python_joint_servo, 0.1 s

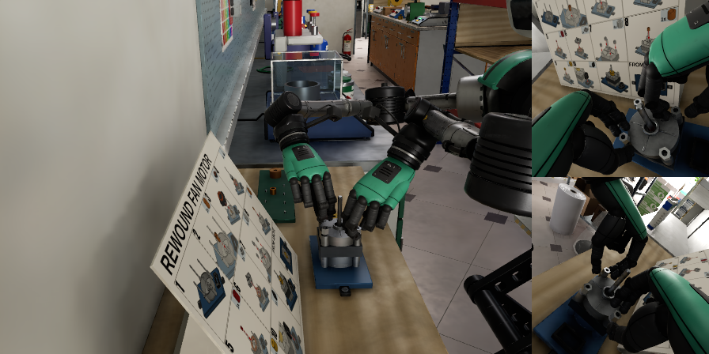R joints 86 34 -70 81 120 -80 -59, 495 -31 953, -15 14 -98, -25 95 18, 18, tips 15 30 124, 24 63 125, 6 63 125, -10 40 66, -22 39 60. L joints 114 25 -99 124 67 -104 144, 433 29 953, 16 -15 -98, -71 -71 -1, 18, tips 15 -30 125, 24 -64 126, 6 -64 125, -10 -41 66, -22 -40 60. Torso joints 209. Base. Camera 573 762 1363, 3 -92 -39, -100 -2 -3
right.servo_j([1.502, 0.586, -1.226, 1.410, 2.103, -1.405, -1.022])
right.gripper.move(0.018)
right.move_thumb(0.015, 0.030, 0.124)
right.move_index(0.024, 0.063, 0.125)
right.move_middle(0.006, 0.063, 0.125)
right.move_ring(-0.010, 0.040, 0.066)
right.move_little(-0.022, 0.039, 0.060)
left.servo_j([1.981, 0.442, -1.721, 2.158, 1.175, -1.818, 2.520])
left.gripper.move(0.018)
left.move_thumb(0.015, -0.030, 0.125)
left.move_index(0.024, -0.064, 0.126)
left.move_middle(0.006, -0.064, 0.125)
left.move_ring(-0.010, -0.041, 0.066)
left.move_little(-0.022, -0.040, 0.060)
torso.move(0.209)
base.move(0.000, 0.000, 0.000)

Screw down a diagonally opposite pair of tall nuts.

right.servo_j([1.503, 0.586, -1.228, 1.411, 2.101, -1.403, -1.019])
right.move_middle(0.006, 0.064, 0.125)
right.move_ring(-0.010, 0.041, 0.065)
right.move_little(-0.021, 0.038, 0.059)
left.servo_j([1.978, 0.442, -1.723, 2.157, 1.172, -1.817, 2.520])
left.move_index(0.023, -0.064, 0.126)
left.move_ring(-0.010, -0.041, 0.065)
left.move_little(-0.022, -0.040, 0.059)
